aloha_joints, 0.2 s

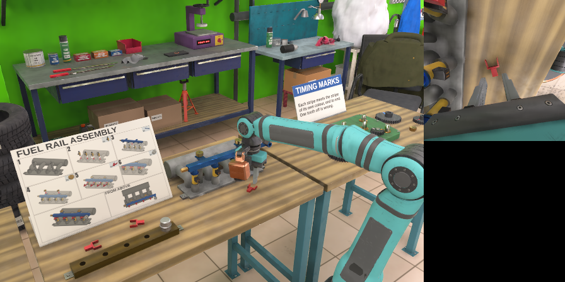R joints -3 -18 117 0 80 -107, 474 23 56, 0 0 -100, -94 -35 0, 33. Base. Camera -399 882 816, 71 -55 -44, -62 -78 -2
[-0.053, -0.306, 2.048, 0.002, 1.396, -1.873, 0.30, 0.000, 0.000, 0.000]

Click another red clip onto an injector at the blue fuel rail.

[-0.053, -0.301, 2.095, 0.002, 1.344, -1.865, 0.30, 0.000, 0.000, 0.000]
